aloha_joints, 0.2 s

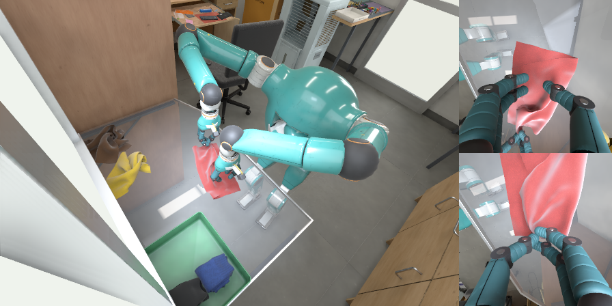R joints 123 83 -88 131 102 -79 92, 397 -208 884, 0 0 -100, 94 -34 0, 0, tips 0 -3 145, 12 7 147, -12 -2 145. L joints 141 38 -105 92 -57 67 63, 467 -36 893, -7 -6 -100, 98 -17 -6, 22, tips 0 21 145, 12 -19 147, -12 -19 147. Torso joints 377. Base. Camera 814 228 1574, -50 -38 -78, -71 69 12
[2.459, 0.657, -1.828, 1.611, -1.001, 1.167, 1.094, 0.18, 0.000, 0.021, 0.145, 0.012, -0.019, 0.147, -0.012, -0.019, 0.147, 2.139, 1.453, -1.544, 2.285, 1.774, -1.387, 1.613, 0.00, 0.000, -0.003, 0.145, 0.012, 0.007, 0.147, -0.012, -0.002, 0.145, 0.377, 0.000, 0.000, 0.000]

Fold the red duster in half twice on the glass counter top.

[2.492, 0.673, -1.840, 1.715, -1.050, 1.104, 1.175, 0.18, 0.000, 0.021, 0.146, 0.012, -0.019, 0.147, -0.012, -0.019, 0.146, 2.139, 1.452, -1.544, 2.284, 1.774, -1.387, 1.613, 0.00, 0.000, 0.019, 0.131, 0.012, -0.013, 0.137, -0.012, -0.017, 0.136, 0.377, 0.000, 0.000, 0.000]
